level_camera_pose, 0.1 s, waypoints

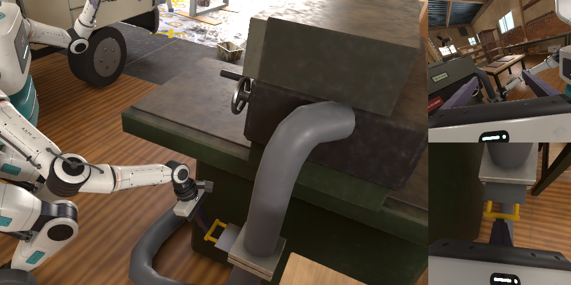R 55 887 738, 44 90 -6, -44 15 -89, 0. L -287 286 1141, 40 7 -91, -91 15 -39, 128. Camera 1369, 5 58 81, 100 -8 0
R514722434544590494456515411000 L428572535540507409409515461128

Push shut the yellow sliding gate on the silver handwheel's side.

R522721430545589493456515411000
